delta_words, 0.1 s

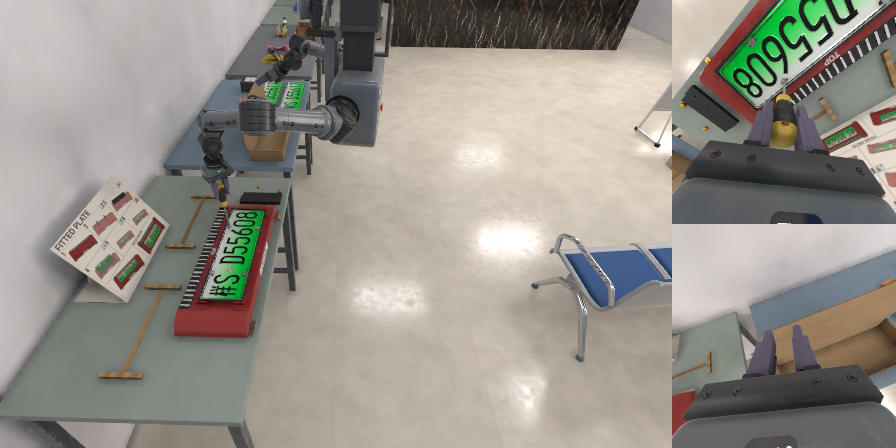R -366 694 1864, -82 53 23, 27 0 96, 26. L -425 854 1162, 0 100 0, -78 0 -62, 31. Base. Camera 1100, 1 66 76, 100 -1 0

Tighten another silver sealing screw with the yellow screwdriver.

R right 0 tipaway 0 L down 1 ccw 22 close 9 B500500500
